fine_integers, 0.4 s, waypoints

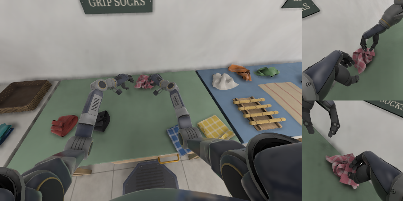R 718 -75 854, 52 31 -80, 69 40 61, 12, tips 15 33 124, 21 60 125, 4 61 125, -12 61 122, -27 63 109. L 667 82 895, 34 -30 -89, -67 59 -45, 40, tips 15 -20 125, 21 -74 125, 4 -74 125, -12 -75 121, -28 -76 109. Base. Camera 109 -9 1407, 61 -7 -79, -12 -99 0
71781,-7536,85413,13446,23529,7945,1216,1535,3336,12390,2121,6035,12528,408,6070,12544,-1244,6071,12182,-2714,6337,10932,66704,8245,89511,-11924,26183,-6276,3972,1529,-1955,12467,2107,-7409,12529,395,-7444,12540,-1246,-7493,12131,-2780,-7632,10914,0,0,0

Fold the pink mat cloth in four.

72222,-7562,84111,13641,23263,8032,1219,1547,3378,12407,2119,6052,12533,407,6036,12496,-1246,6150,12157,-2709,6334,10934,66707,8241,89498,-11923,26185,-6277,3982,1545,-1978,12460,2102,-7377,12523,400,-7407,12532,-1243,-7498,12127,-2774,-7630,10913,-17,-19,-1
